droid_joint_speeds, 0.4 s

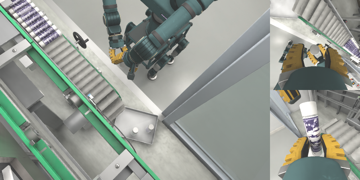R joints -6 54 18 101 -57 -13 6, 605 158 417, 41 75 -52, 88 -48 -1, 31. L joints 4 32 0 84 -2 54 22, 634 216 505, 17 -31 -94, 42 -84 35, 54. Torso joints 106. Camera 949 476 1359, -29 -16 -94, -71 69 10

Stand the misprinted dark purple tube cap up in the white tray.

[0.00, 0.00, 0.00, 0.00, 0.00, 0.00, 0.00, 0.71, -0.03, 0.03, -0.01, 0.24, -0.01, -0.27, 0.03, 0.40, 0.000]
